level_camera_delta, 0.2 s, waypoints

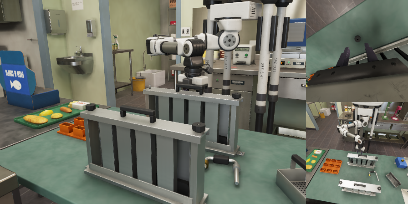R 146 286 951, -2 100 2, 70 3 -71, 46. Base. Camera 387, -1 27 96, 100 3 0

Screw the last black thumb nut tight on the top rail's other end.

R500548500500443500500 B500500500
